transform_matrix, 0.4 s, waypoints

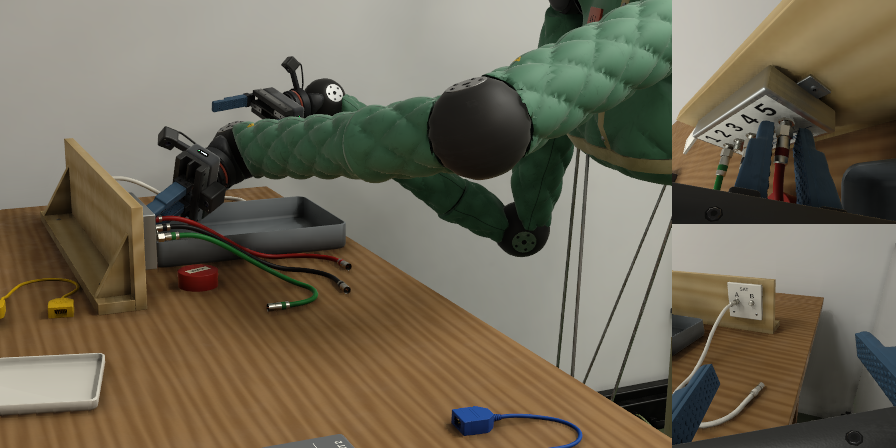R 726 -349 134, 91 41 -7, 41 -87 26, 110. L 912 170 81, 70 65 -31, 9 -51 -86, 18. Camera 978 1631 452, -21 -94 -25, -98 22 0
right matrix: -0.045 0.413 0.910 0.726 0.269 -0.872 0.409 -0.349 0.962 0.263 -0.071 0.134; gripper: 0.110
left matrix: 0.714 0.087 0.695 0.912 -0.568 -0.510 0.646 0.170 0.410 -0.856 -0.315 0.081; gripper: 0.018

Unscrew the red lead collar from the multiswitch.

right matrix: -0.046 0.412 0.910 0.725 0.270 -0.872 0.408 -0.349 0.962 0.265 -0.071 0.135
left matrix: 0.716 0.085 0.692 0.912 -0.579 -0.480 0.659 0.170 0.388 -0.873 -0.294 0.081
